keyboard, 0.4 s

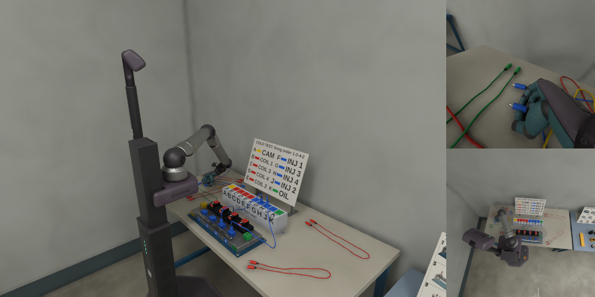R -166 906 1810, -32 87 -37, -76 0 66, 6, tips 18 28 106, 19 55 108, 6 43 74, -10 40 66, -22 39 60. Base. Camera 903, -1 32 95, 100 4 0

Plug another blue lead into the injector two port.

> x6 thumb 2 22 -10 index 4 -14 -13 middle 0 0 -5 ring 0 0 -4 little 1 1 -5
